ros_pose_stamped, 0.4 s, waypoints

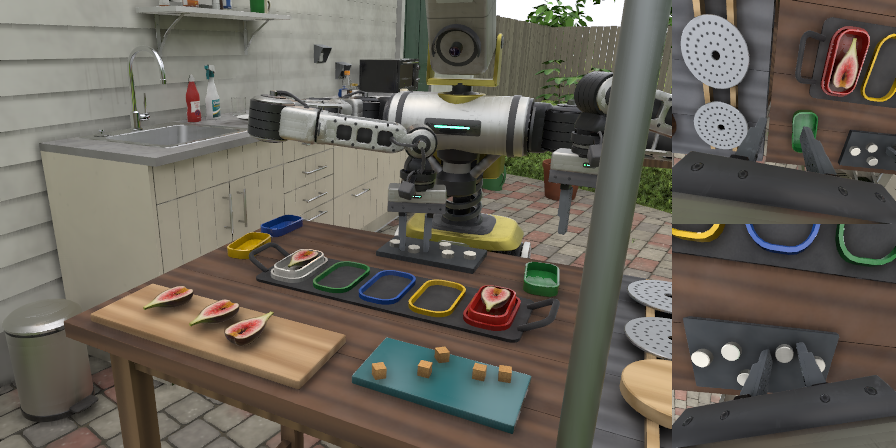R 251 -30 27, 0 0 -100, 28 -96 0, 35. L 350 270 132, 0 0 -100, -17 -98 0, 47. Base. Camera 1248 250 407, -86 -39 -31, -41 91 0
right_pose: {position: {x: 0.2507, y: -0.0297, z: 0.0269}, orientation: {x: 0.990, y: 0.140, z: 0.001, w: 0.001}}
right_gripper: {position: 0.0352}
left_pose: {position: {x: 0.3502, y: 0.2698, z: 0.1323}, orientation: {x: -0.996, y: 0.087, z: -0.002, w: 0.000}}
left_gripper: {position: 0.0468}
base: {forward: 0.0000, left: 0.0000, turn_left: 0.000}

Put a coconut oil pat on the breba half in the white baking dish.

right_pose: {position: {x: 0.2511, y: -0.0305, z: 0.0263}, orientation: {x: 0.990, y: 0.140, z: 0.002, w: 0.001}}
right_gripper: {position: 0.0195}
left_pose: {position: {x: 0.3502, y: 0.2697, z: 0.1322}, orientation: {x: -0.996, y: 0.087, z: -0.002, w: 0.000}}
